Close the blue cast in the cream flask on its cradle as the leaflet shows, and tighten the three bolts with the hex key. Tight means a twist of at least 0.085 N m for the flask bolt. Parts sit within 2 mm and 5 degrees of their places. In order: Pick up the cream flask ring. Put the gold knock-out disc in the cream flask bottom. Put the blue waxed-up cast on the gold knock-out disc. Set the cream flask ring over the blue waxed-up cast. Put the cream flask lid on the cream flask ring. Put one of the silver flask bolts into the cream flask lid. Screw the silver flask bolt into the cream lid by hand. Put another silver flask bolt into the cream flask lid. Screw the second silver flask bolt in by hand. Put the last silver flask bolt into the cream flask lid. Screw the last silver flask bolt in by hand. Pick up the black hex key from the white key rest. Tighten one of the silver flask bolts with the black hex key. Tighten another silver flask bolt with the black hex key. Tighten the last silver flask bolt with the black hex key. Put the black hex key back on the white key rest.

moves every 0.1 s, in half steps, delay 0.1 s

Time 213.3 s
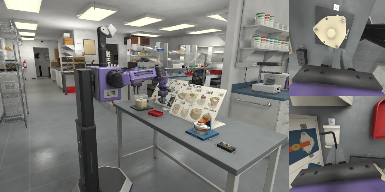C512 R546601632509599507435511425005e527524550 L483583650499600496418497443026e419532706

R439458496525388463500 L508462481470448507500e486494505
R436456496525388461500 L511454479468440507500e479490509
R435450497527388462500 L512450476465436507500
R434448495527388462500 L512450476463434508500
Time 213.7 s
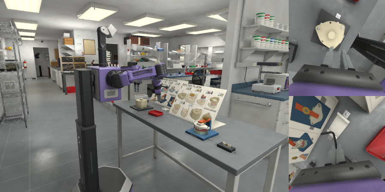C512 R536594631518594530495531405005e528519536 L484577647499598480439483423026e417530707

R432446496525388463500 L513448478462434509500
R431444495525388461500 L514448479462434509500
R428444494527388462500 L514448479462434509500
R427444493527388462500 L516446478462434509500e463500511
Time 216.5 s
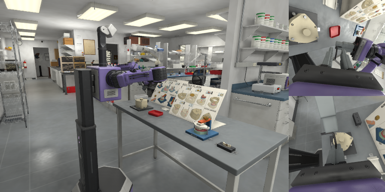C512 R500567626462571560585500553005e523522509 L496556633537570439538429441026e404528710

hold
L502504496
hold
hold
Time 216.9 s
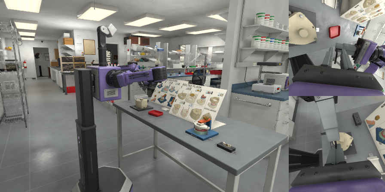C512 R500567626462571560585500553005e523521509 L497560630537570439538429441026e407530710

L500500500500500500474
hold
hold
hold
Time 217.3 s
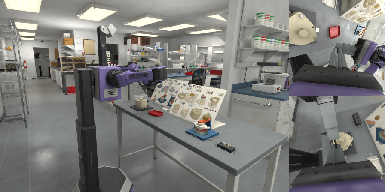C512 R500567626462571560585500553005e523521509 L497560630537570439538429441004e407530710

hold
hold
R499500498500500500525
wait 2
R500500500
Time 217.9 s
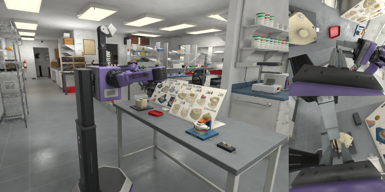C512 R500567626462571560585500553030e523521509 L497560630537570439538429441004e407530710

R505492494
R514476479
R520466460
R519466438
R510480420 L502500499499484506500
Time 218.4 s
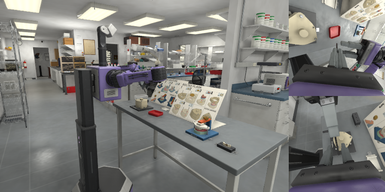C512 R502563622463571560585500553030e522521506 L497560630537570439538429441004e407530710

R500502404 L503504500494460515500
R490522397 L506506501489432526500
R483536398 L507508502485414534500e496450495
R480538407 L507508502483404538500e509440488
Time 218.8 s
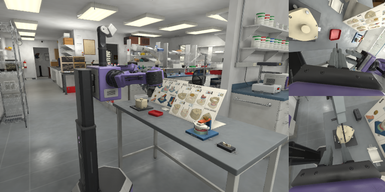C512 R502563607463571560585500553030e515525492 L498560630544572447557431455004e406527710

R482534423 L505510504482398539500e520436483
R487526447 L504510505482396539500e529430475
L502510506482394539500e539424468
L500510507482394539500e544424462
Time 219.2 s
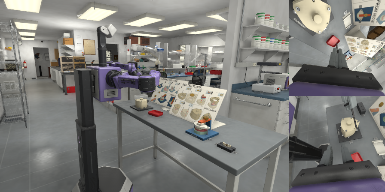C512 R499569595463571560585500553030e504532480 L499562631552579467584445502004e409517708

L500510507483396540500
L496512505483396540500
L495512504483396540500
L494510502485394539500e548428434
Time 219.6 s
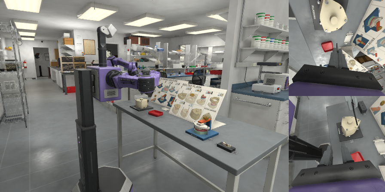C512 R499569594462571560585500553030e503533479 L499564632546588488577467555004e416504700

L493508500483394538500e546438432
L492504499482396539500e542446433
L492500499482396539500
L492496496482396539500e534458436
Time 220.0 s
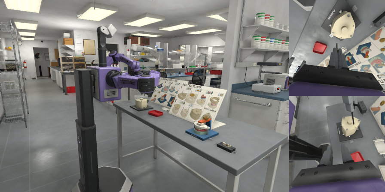C512 R499569594462571559585500553030e503533479 L497565632528596502536488592004e423493689

L491494494483396540500e531468441
L491504492484410535500e529482455
L495520494489434526500e525496471
L498528497494460515500e521504484
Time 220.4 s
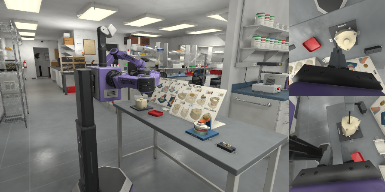C512 R499569594462571559585500553030e503533479 L496565631505600502483499598004e429487680

L497522500e512506493
L498512501e504502499
hold
hold
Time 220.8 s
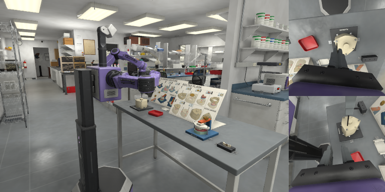C512 R499569594462571560585500553030e503533479 L496569631500600500471500596004e431488678

hold
hold
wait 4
L499510498500472500500
L499522498500446500500
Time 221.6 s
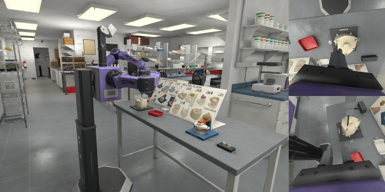C512 R499569594462571560585500553030e503533479 L496569631500600500471500596004e431488678

L499532498500426500500e503482470
L499534498500422500500e504484472
L500528500500442500500
L498522501
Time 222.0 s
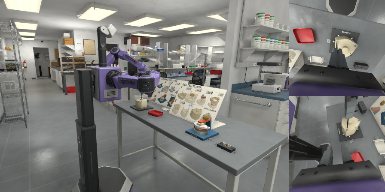C512 R499569594462571560585500553030e503533479 L496573631500600500440500580004e432485674

L498518501
L500516500
L500512500
hold
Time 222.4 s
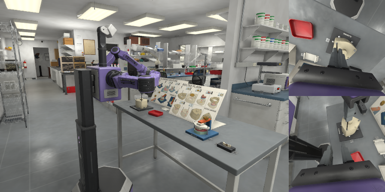C512 R499569594462571560585500553030e503533479 L496577631500600500430500571004e433485672

hold
hold
R500500500 L500502500500544500500
L500502500500586500500e506536538
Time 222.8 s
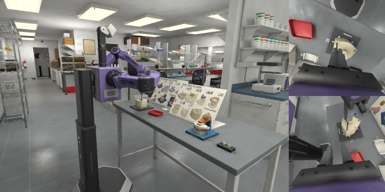C512 R499569594462571560585500553030e503533479 L496577631500600500430500572004e433485672

L500502500498620501500
L500502500498634501500
L500502500498638501500e510558550
L500502500498638501500
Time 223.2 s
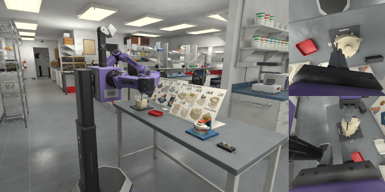C512 R499569594462571560585500553030e503533479 L496577631500600500487500599004e434491678

L500502500498638501500e511564544
L500502500498640501500
L500502500500640500500e509564536
L500502500499640498500
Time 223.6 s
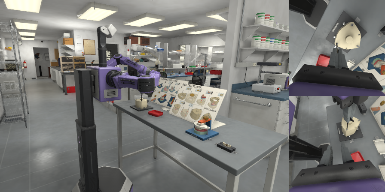C512 R499569594462571560585500553030e503533479 L496577630499600500560500580004e436500685

L500502500499638498500e508560527
L500502500497638500500
L500502500500638500500e509564521
L500502500500638500500
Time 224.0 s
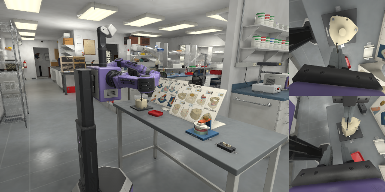C512 R499569594463571560585500553030e503533479 L496577630500600500599500514004e437509689

L500502500500638500500
L500502500498638501500e505560514
L500502500498638501500
L500502500497636500500e506562508
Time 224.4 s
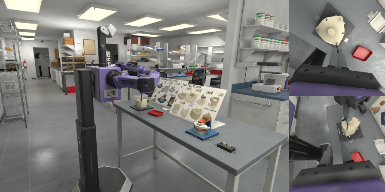C512 R499569594462571560585500553030e503533479 L495577630500600501580501441004e438518691

L498502501497624500500
L498502501499610498500e502552506
L500502500500592500500
L500502500500580500500
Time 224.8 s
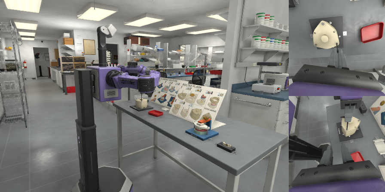C512 R499569594462571560585500553030e503533479 L495577630500600500525500403004e439527693

L500502500500570500500
L500502500500562500500e503532500
L500502500500554500500
L500502500500548500500
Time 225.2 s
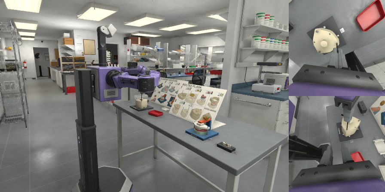C512 R499569594462571560585500553030e503533479 L495577630500600501486501401004e440531692

L500502500499534498500
hold
hold
hold
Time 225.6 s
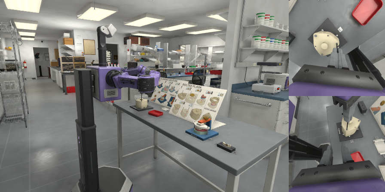C512 R499569594462571560585500553030e503533479 L495577631500600500469500405004e440534692

hold
L500500500500488500500
L500500500498474501500
L500496500498468501500
L500490500500472500500
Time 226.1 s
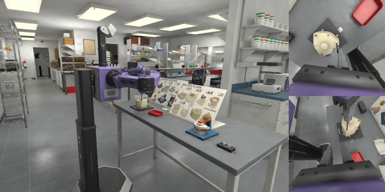C512 R499569594462571560585500553030e503533479 L495577630500600500474500404004e440534692

L500478500500480500500
L500468500500484500500
L502464506500464500500e497468500
L507468512500436500500e494458499
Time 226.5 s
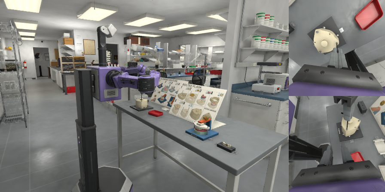C512 R499569594462571560585500553030e503533479 L495575630500600500487500401004e440530692

L510476520500406500500e488454504
L511484522500386500500e485448504
L511488524500374500500e486448501
L512492526500370500500e484448499
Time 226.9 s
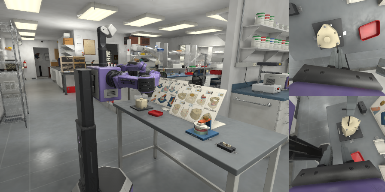C512 R499569594462571560585500553030e503533479 L497570633500600500532500405004e438523693

L514492525500368500500e485446496
L514494525500368500500e485446494
L514496525500368500500e486448491
L512498526500370500500e487452490
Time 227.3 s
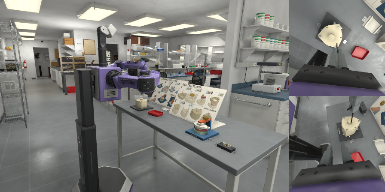C512 R499569594462571560585500553030e503533479 L499569637500600500587500452004e436514692

L512498526500370500500e489456488
L513498528500370500500e489454486
L513500528500368500500e490454483
L514500525500368500500e490454480
